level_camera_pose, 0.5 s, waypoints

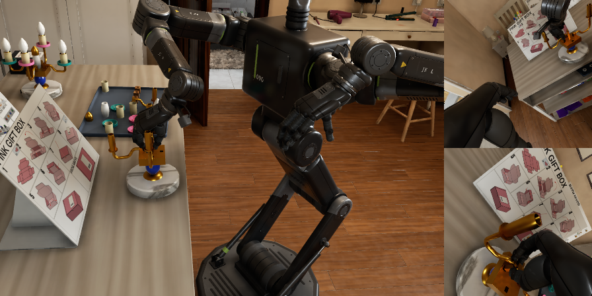R -170 638 1029, -1 96 27, -98 5 -21, 6, tips 15 36 124, 24 56 125, 7 58 125, -10 42 56, -22 41 51. L 212 468 817, -1 100 0, 97 1 23, 96, tips 15 12 123, 21 -106 124, 4 -106 125, -13 -107 122, -28 -104 102. Base. Camera 1652, 3 52 85, 100 -5 0
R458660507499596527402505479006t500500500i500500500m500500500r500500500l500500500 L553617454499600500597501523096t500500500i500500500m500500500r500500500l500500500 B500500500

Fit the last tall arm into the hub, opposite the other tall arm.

R458663507498596528403505477000t503526488i497487494m498488494
